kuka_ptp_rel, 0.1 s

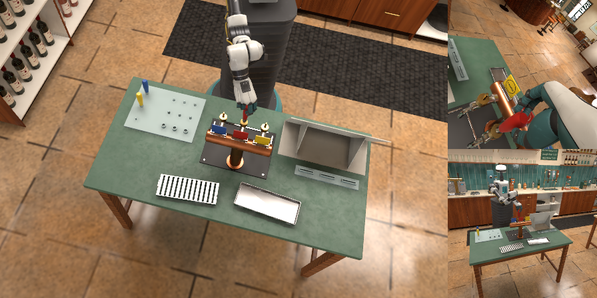R joints 54 -4 79 6 -95 -9, 650 -166 339, 3 3 -100, 97 26 4, 25, tips 13 26 124, 25 65 126, 6 65 125, -10 43 56, -22 42 51. Torso joints 437. Base. Camera 1432 -407 1552, -45 10 -89, 10 99 6

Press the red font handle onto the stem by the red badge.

PTP_REL {A1 0.02, A2 0.01, A3 -0.06, A4 0.01, A5 0.03, A6 0.00}
GRIP(39.7)
SET_thumb({thumb_x 0.0, thumb_y 1.2, thumb_z -0.1})
SET_index({index_x -1.0, index_y -0.8, index_z -1.1})
SET_ring({ring_x 0.0, ring_y 1.0, ring_z 0.0})
SET_little({little_x 0.0, little_y 1.0, little_z 0.0})
